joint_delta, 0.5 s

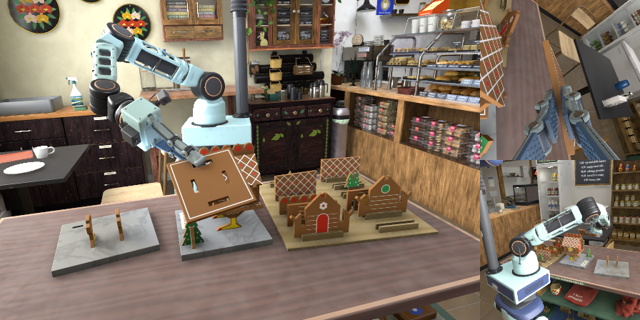R joints 59 61 61 91 22 38 15, 668 22 226, 46 77 -44, 56 13 82, 7. Torso joints 409. Base. Camera 1284 114 427, -95 0 -31, 1 100 -4

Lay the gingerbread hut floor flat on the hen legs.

R637646535459471580294493 B500500500
